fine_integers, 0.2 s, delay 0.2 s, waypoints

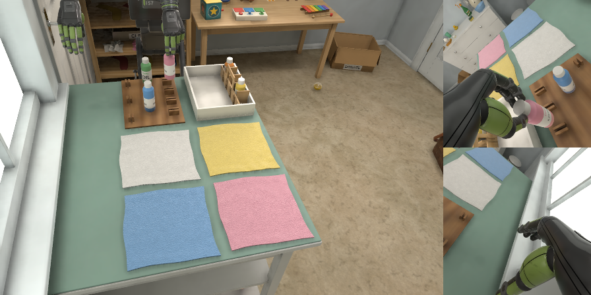R 500 -298 1062, 0 0 -100, 100 0 0, 96, tips 15 -12 123, 21 106 124, 4 106 125, -13 107 122, -28 104 102. L 502 12 1024, 1 0 -100, -100 -6 -1, 18, tips 15 -30 124, 25 -64 125, 6 -62 125, -10 -43 56, -22 -42 51. Base. Camera 1691 -54 1682, -69 18 -70, 18 98 7
50012,-29817,106164,-22181,-22201,-2,9600,1492,-1206,12305,2112,10565,12424,394,10632,12532,-1256,10668,12163,-2816,10435,10223,50218,1198,102395,-22872,21449,-62,1775,1462,-3044,12382,2472,-6450,12541,571,-6189,12480,-999,-4300,5590,-2194,-4175,5086,0,0,0

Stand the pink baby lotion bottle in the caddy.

49983,-29857,106157,-22192,-22211,0,9600,1492,-1200,12307,2113,10562,12425,393,10631,12533,-1256,10666,12164,-2816,10434,10224,54287,7281,102702,-22865,21440,-67,384,1692,-4938,11764,2248,-5311,12198,546,-5501,12214,-1030,-4240,5615,-2157,-4176,5078,-16,0,0
